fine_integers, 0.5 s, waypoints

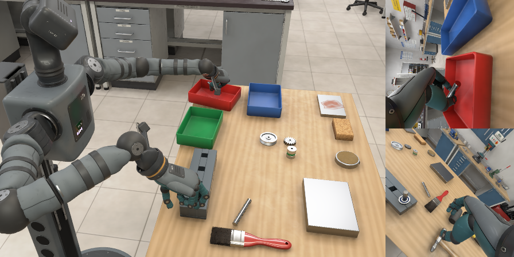R 455 -216 197, -1 1 -100, 97 24 -1, 48, tips 15 15 124, 24 78 125, 6 79 125, -10 40 66, -21 39 59. L 444 611 53, -33 47 -82, -82 -57 0, 4, tips 15 -30 124, 16 -54 125, 6 -45 63, -10 -43 56, -22 -42 51. Camera 589 -852 881, -14 80 -58, 99 16 -1
45504,-21643,19733,-19273,-24697,0,4828,1509,1520,12434,2384,7833,12502,604,7862,12488,-977,4023,6578,-2146,3916,5928,44379,61080,5324,-24453,12727,7743,446,1480,-3005,12423,1647,-5419,12541,638,-4484,6299,-1011,-4321,5567,-2178,-4161,5093

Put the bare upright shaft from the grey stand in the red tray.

45513,-21635,19732,-19268,-24694,-9,4866,1527,1589,12431,2386,7816,12501,601,7876,12491,-985,4026,6500,-2101,3903,5931,44378,61027,1902,-24440,12676,7659,0,1521,-3196,12378,1692,-5272,12492,633,-4425,6322,-1025,-4352,5543,-2136,-4160,5094
